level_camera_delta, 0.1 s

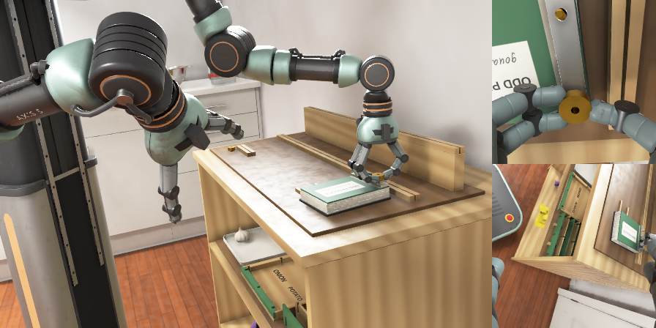R -79 180 609, 15 70 70, 58 -64 51, 126, tips 0 -75 146, 12 74 147, -12 74 147. L 258 340 938, -1 100 0, 98 1 20, 15, tips 0 19 129, 12 -15 130, -12 -11 131. Base. Camera 390, -3 28 96, 100 10 0

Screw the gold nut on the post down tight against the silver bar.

R500500500 L500500501500521500501t500502500i500498500m500498500 B500500500
